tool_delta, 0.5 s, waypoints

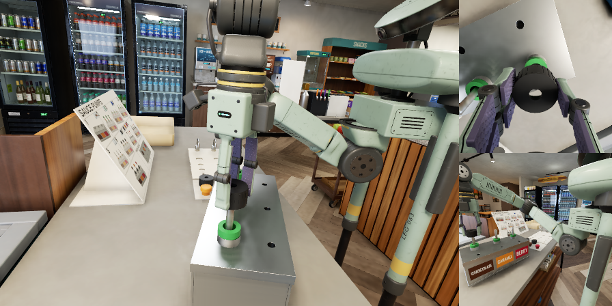R 18 180 344, 0 100 0, -44 0 -90, 46. Base. Camera 397, 3 34 94, 100 -8 0

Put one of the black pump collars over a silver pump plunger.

R500500534500500500491 B500500500
